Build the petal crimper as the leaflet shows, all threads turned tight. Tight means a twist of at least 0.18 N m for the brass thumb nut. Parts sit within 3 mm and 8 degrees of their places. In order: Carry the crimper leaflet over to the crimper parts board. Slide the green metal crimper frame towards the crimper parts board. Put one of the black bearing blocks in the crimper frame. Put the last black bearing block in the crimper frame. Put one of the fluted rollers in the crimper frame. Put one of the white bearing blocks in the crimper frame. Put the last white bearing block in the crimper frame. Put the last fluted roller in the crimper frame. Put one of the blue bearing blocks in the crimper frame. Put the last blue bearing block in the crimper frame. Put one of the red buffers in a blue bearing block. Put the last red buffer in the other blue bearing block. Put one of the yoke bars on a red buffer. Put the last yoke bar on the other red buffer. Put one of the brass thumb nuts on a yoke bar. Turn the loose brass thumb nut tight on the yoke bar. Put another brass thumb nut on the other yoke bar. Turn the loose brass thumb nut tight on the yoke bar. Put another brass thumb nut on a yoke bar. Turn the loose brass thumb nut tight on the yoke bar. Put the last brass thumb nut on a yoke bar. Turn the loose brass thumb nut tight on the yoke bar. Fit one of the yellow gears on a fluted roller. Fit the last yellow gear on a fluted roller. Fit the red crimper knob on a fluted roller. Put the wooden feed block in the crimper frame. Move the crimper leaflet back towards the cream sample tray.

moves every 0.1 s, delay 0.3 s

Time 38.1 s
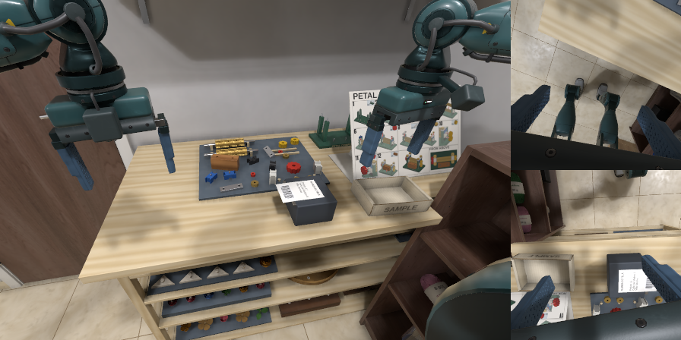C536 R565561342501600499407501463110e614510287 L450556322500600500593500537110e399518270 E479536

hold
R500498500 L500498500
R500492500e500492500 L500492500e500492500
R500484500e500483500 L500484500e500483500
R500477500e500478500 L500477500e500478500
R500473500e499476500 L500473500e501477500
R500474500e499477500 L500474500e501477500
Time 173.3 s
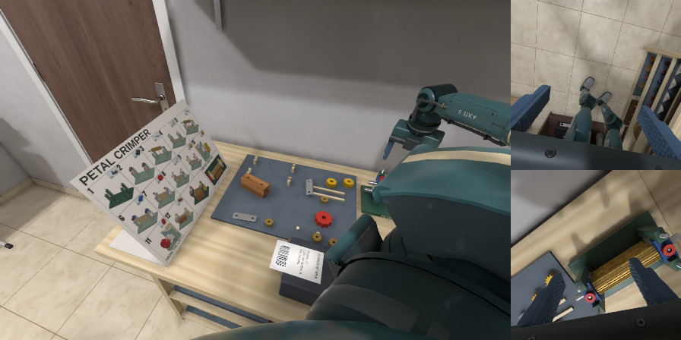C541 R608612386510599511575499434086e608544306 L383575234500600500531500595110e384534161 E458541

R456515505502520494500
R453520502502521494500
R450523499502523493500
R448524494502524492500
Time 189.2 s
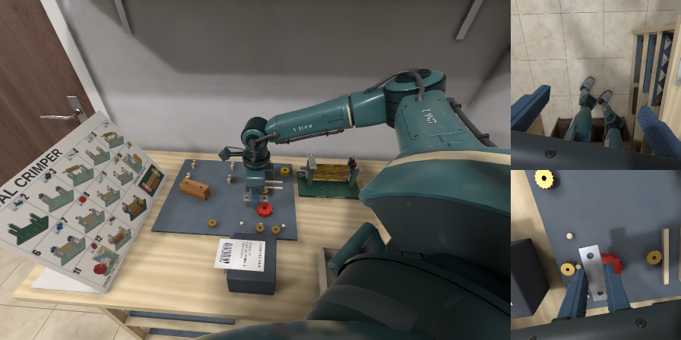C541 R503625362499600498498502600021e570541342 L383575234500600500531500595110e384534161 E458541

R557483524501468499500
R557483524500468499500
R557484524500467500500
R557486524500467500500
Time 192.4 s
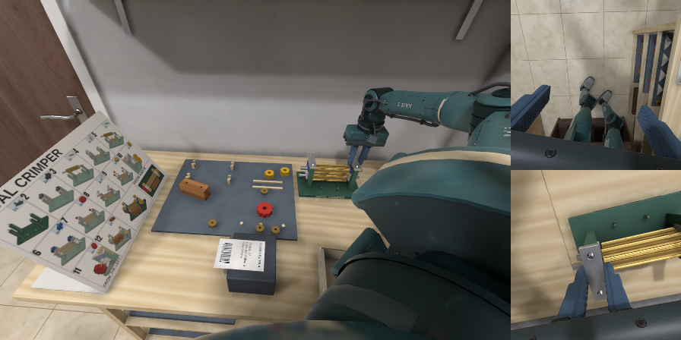C541 R581621396500600501400500504022e594542326 L383575234500600500531500595110e384534161 E458541

hold
hold
hold
R498486499500500500511
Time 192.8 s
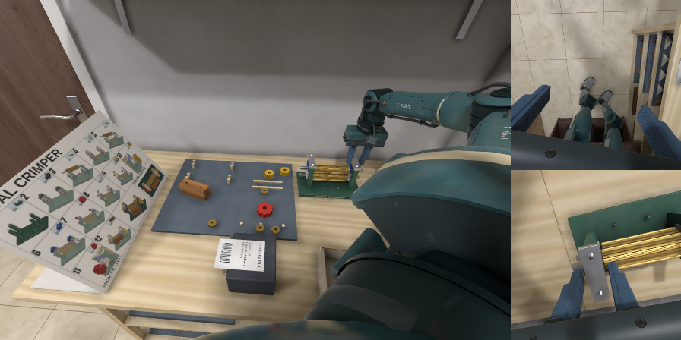C541 R581621396500600501400500504031e594542326 L383575234500600500531500595110e384534161 E458541

R493474498
R474477495500499500500
R453488493
R441496491500499500500
R438500490500498500500
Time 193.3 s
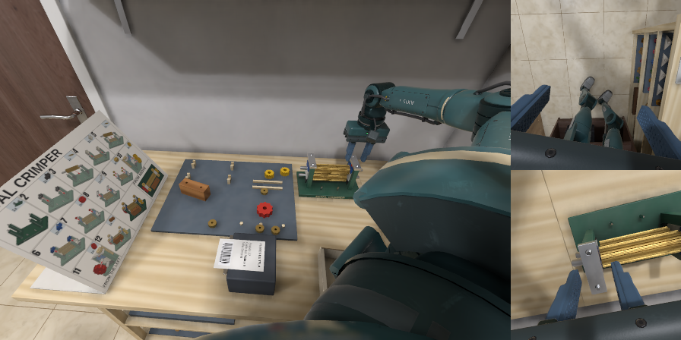C541 R580616396500600501400500504042e595541324 L383575234500600500531500595110e384534161 E458541

R438501490
R438502491499498500500
R439510490
R442519491e471501522
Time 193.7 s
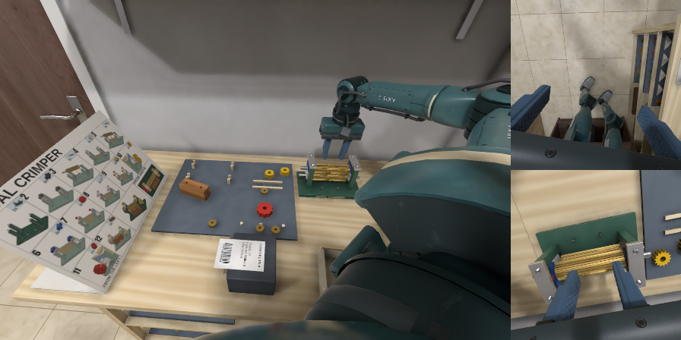C541 R557613392500600501400500502042e592541327 L383575234500600500531500595110e384534161 E458541

R446529492500499500500e467503521
R450535493e464507520
R454537493500499500500
R459534494
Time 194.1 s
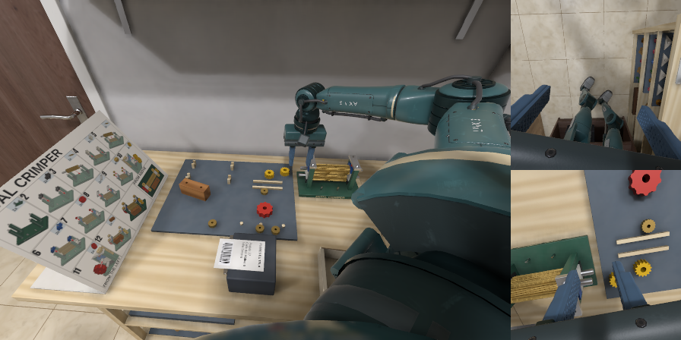C541 R531617388500600500400500500042e582542335 L383575234500600500531500595110e384534161 E458541

R473529496500499501500
R487523498
R496513499
hold
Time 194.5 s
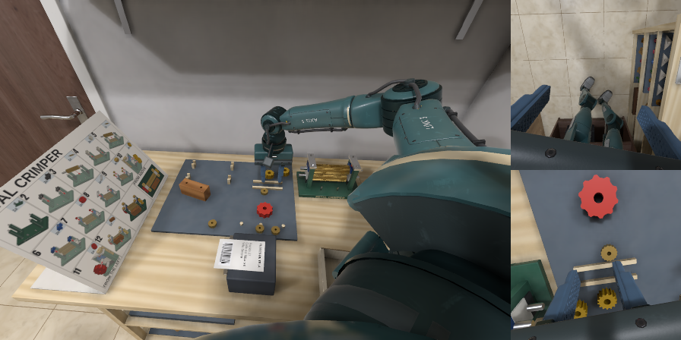C541 R511632384500600500400500499042e566546343 L383575234500600500531500595110e384534161 E458541

hold
hold
hold
hold
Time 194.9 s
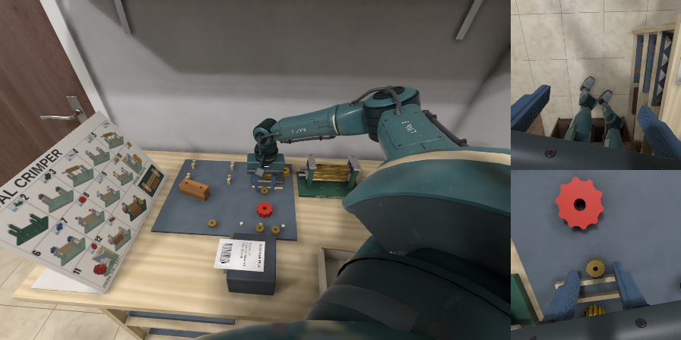C541 R507639384500600500400500498042e562549344 L383575234500600500531500595110e384534161 E458541

hold
R500499500
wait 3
R500507501500500499500
R500513501
R500515500
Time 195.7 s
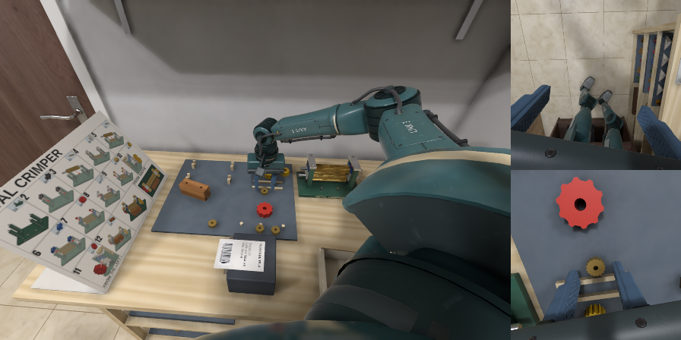C541 R507638384499600500400499498042e562549344 L383575234500600500531500595110e384534161 E458541

R500513500
hold
R500502500
hold
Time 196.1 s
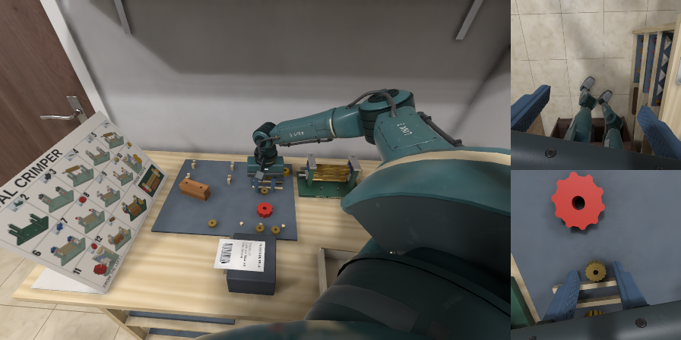C541 R507642384500600500400500498042e560551344 L383575234500600500531500595110e384534161 E458541

R500500500500500500460
R500500500500500500460
R500500500500500500460
hold
R500500500500500500461
hold
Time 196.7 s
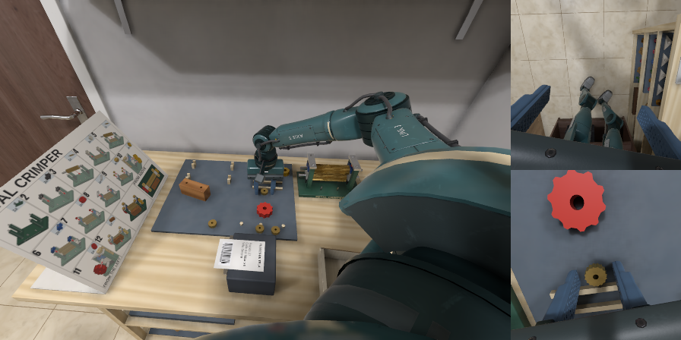C541 R507644384500600500400500498042e559552345 L383575234500600500531500595110e384534161 E458541

hold
hold
hold
hold
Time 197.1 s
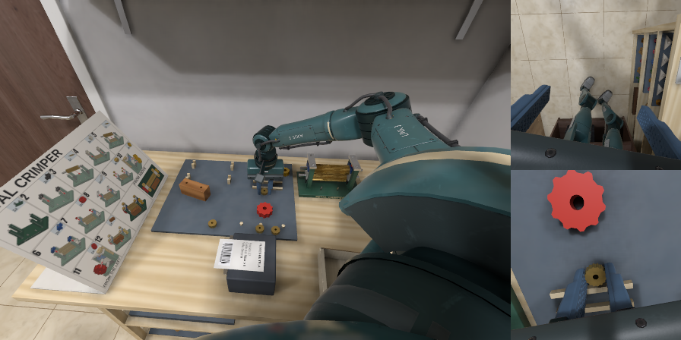C541 R507644384500600500400500498023e559552345 L383575234500600500531500595110e384534161 E458541

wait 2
R501487501
R505474503
R518466509500501500500
R532464515
R540463520499502500500
R543464521
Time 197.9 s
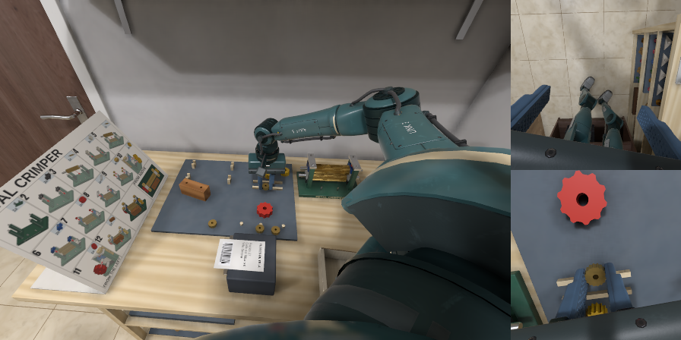C541 R509637385500600501400500498023e562549344 L383575234500600500531500595110e384534161 E458541

R543464522499502500500
R544465522500503499500
R542470521
R539476519500502500500
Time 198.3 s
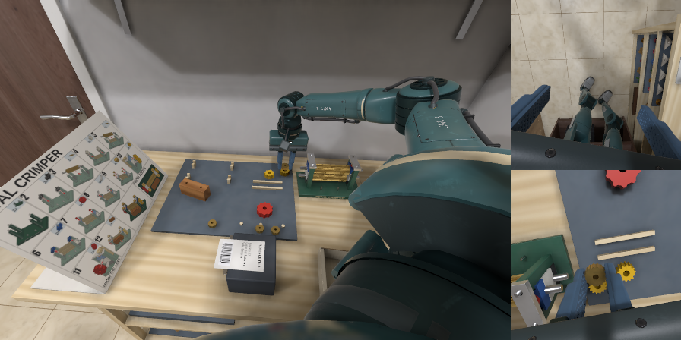C541 R526621394500600500400500501023e572544340 L383575234500600500531500595110e384534161 E458541

R528489514
R517500509
R507503504500500499500
hold
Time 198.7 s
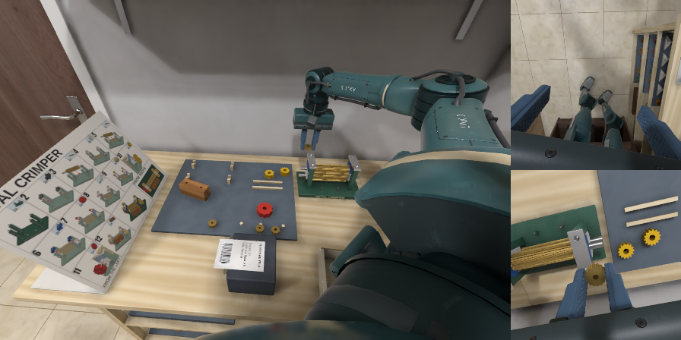C541 R544609403500600499400500505023e578542338 L383575234500600500531500595110e384534161 E458541

hold
R500500500
R500501500500499500500
R500502500500492500500
